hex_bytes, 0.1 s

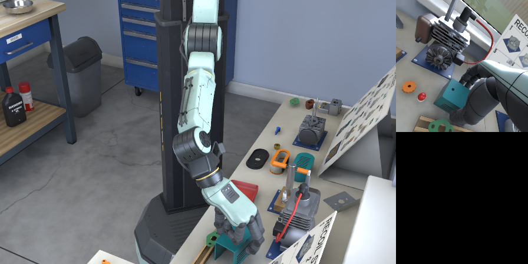R 98 828 834, 0 100 0, 79 0 -61, 68, tips 19 12 149, 31 99 150, 8 99 150, -13 50 74. Camera 887, 0 53 85, 100 0 0

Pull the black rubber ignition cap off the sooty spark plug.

8008007D48008008006A2800800800800800800800800800800800800
